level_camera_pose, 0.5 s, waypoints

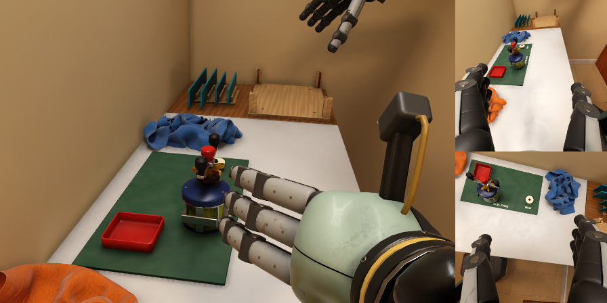R 192 114 781, -54 83 9, -9 -16 98, 126, tips 0 -75 145, 23 74 147, 0 74 147, -23 74 147. L 83 194 268, -4 39 92, 98 20 -4, 126, tips 0 76 145, 23 -74 147, 0 -74 147, -23 -74 147. Base. Camera 447, 1 44 90, 100 -3 0
R548528445446583509491484598126t500500500i500500500m500500500r500500500 L521549317496539592598520496126t500500500i500500500m500500500r500500500 B500500500

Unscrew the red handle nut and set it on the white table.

R549528446445583509491484598126 L522548317495540592598520496126 B532513469
